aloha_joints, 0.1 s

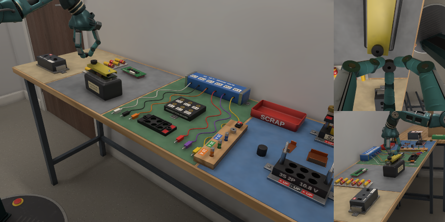R joints -71 16 91 -21 -76 -145, 256 404 952, -4 -3 -100, -81 -58 5, 20, tips 0 -18 152, 16 9 152, -17 10 152. Torso joints 825. Base. Camera 810 -498 1272, -21 85 -49, 97 25 2
[-1.240, 0.286, 1.583, -0.370, -1.330, -2.538, 0.14, 0.000, -0.018, 0.152, 0.016, 0.009, 0.152, -0.017, 0.010, 0.152, 0.825, 0.000, 0.000, 0.000]

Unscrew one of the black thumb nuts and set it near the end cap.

[-1.376, 0.301, 1.556, -0.447, -1.379, -2.390, 0.03, 0.000, -0.013, 0.149, 0.012, 0.003, 0.149, -0.012, 0.006, 0.149, 0.825, 0.000, 0.000, 0.000]
